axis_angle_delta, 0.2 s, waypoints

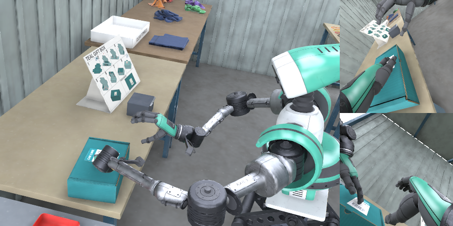R 579 138 971, 83 35 -44, 40 20 90, 84, tips 15 -3 124, 21 96 125, 4 96 125, -12 97 122, -27 96 107. L 579 322 868, 5 -7 -100, -53 84 -9, 27, tips 56 -104 74, 26 -144 95, 1 -146 109, -20 -139 104, -40 -123 85. Base. Camera 83 1094 1683, 32 -80 -50, -89 -43 12

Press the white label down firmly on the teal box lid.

right position: -0.1 0.0 0.0; gripper: 8.3; thumb: 0.0 0.1 0.0; index: 0.0 -0.1 0.0; middle: 0.0 -0.1 0.0; ring: 0.0 0.0 0.0; little: 0.0 -0.1 0.0
left position: -0.2 0.2 3.5; rotation: 0.64 0.72 0.25 1.4; gripper: 2.6; thumb: 0.0 0.0 0.0; index: 0.0 0.1 0.2; middle: 0.1 -0.1 -0.1; ring: 0.2 -0.4 -0.5; little: 0.0 0.0 0.0
base: 0.0 0.0 0.0
